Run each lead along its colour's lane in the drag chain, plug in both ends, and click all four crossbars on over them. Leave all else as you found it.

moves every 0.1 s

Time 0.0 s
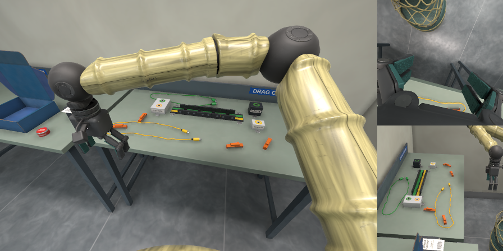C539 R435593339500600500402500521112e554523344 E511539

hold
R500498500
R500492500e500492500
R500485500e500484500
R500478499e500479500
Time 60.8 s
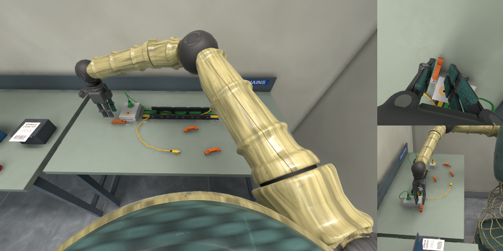C550 R398642401500600499503501600032e508552366 E492550

hold
hold
hold
R500504499
R500510499
R500517499
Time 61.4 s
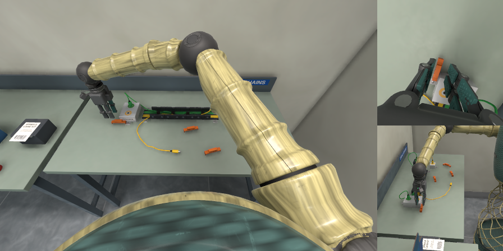C550 R398645401500600500503500600032e508552366 E492550

R500521499
R500522499
R500518500
R500515500
R500512499
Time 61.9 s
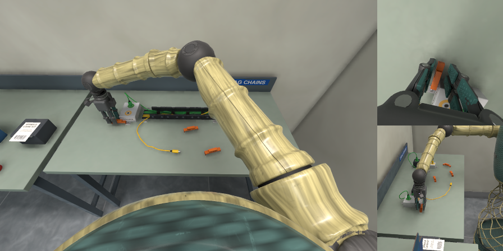C550 R398655401500600500503500600032e507559366 E492550

R500506499
R500501500
hold
R500500500500500500468
hold
hold
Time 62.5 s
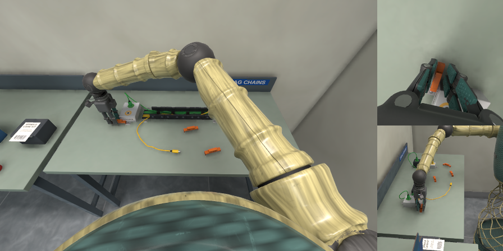C550 R398656401500600500503500600018e507560366 E492550

hold
hold
hold
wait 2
R500494497
R500489492
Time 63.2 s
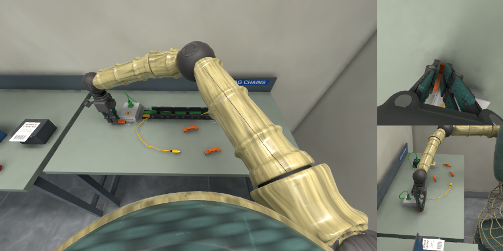C550 R398655400500600500503500600013e507559366 E492550

R502488481
R503490470
R504494458
R505497450
R506499446e503479497
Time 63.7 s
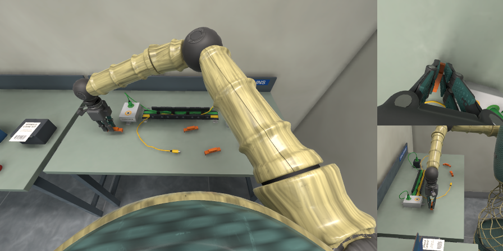C550 R400652380499600501503499600013e511550366 E492550

R506500447e501480496
R504503456e498489497
R503507466
R502511481
R501512491
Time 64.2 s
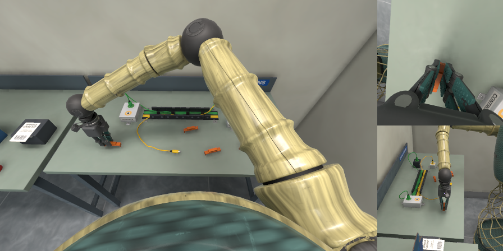C550 R402655362500600500503500600013e510545365 E492550

R499508497
R499503499
hold
hold
R500500500500500500523
R500500500
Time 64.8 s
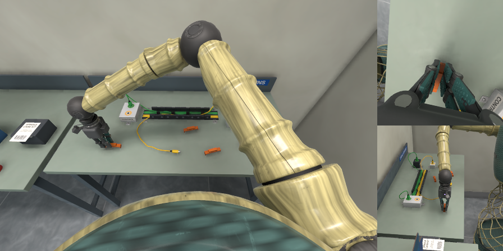C550 R402657361500600500503500600014e509546365 E492550

hold
hold
hold
hold
R500497500
R500491500
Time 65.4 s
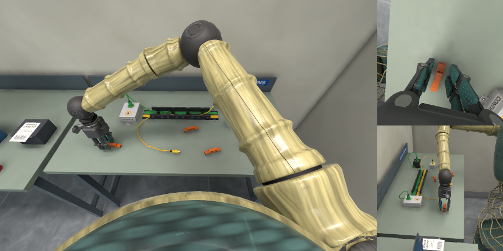C550 R402656361500600500503500600036e509546365 E492550

R502483500
R506474499
R516472498
R530477498500501499500
R541484496500501498503
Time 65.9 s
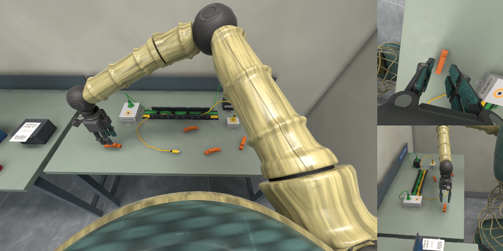C550 R409645361500600500503500600036e518537366 E492550

R548488496500501498500
R551490495500501498504
R553490495500502497500
R553490495500502497505
R552490495
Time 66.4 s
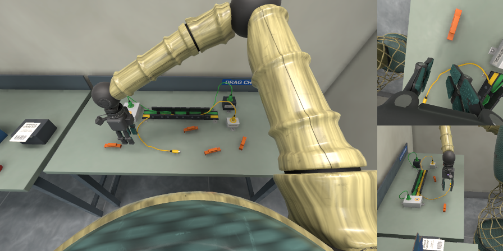C550 R438638357504600501506498600041e540526366 E492550

R553492495500501498500
R554496495499502498500
R553501495
R553506495499501499503
R550509496499501499500
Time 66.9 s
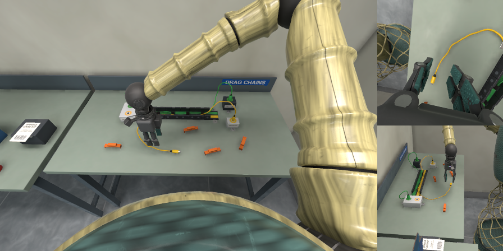C550 R466638354505600501508499600044e564521364 E492550

R543510496
R533510497499501499500
R521507497
R511504499
R504502499500500500500
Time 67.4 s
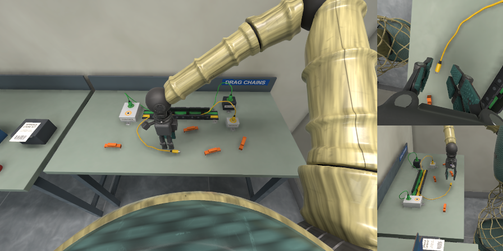C550 R479642353505600500509500600044e578521363 E492550

hold
hold
hold
R500505500
R500512500
R501523501
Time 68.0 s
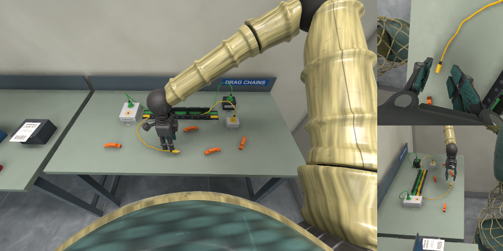C550 R479644353505600500509500600044e577523363 E492550

R501531501500501500500
R501531500
R500526499
R500519500
R500513500
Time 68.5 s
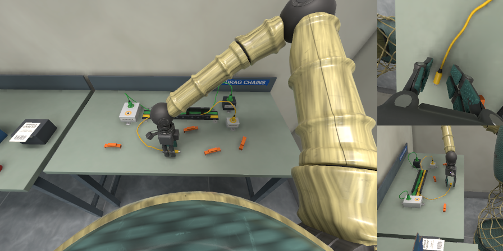C550 R480659353505600499510500599044e573531367 E492550

R500507500
hold
hold
R500499500500500500460
R500500500500500500460
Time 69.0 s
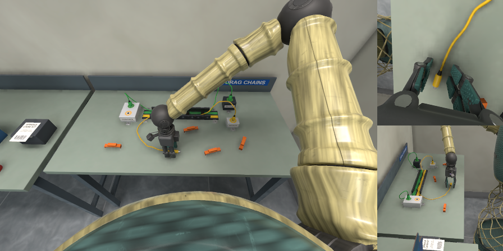C550 R480661353505600499510500599044e573532368 E492550

R500500500500500500460
R500500499500500500472
hold
hold
hold
hold
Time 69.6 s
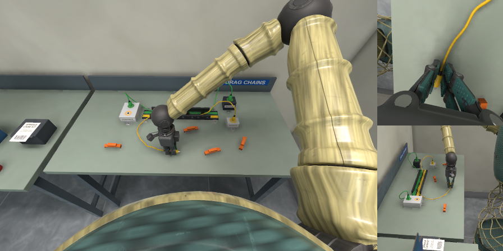C550 R480661353505600499510500599015e573532368 E492550

R499494500
R498488501500501500500
R493483506500504501500
R486481512500507503500
R476483519501512506500
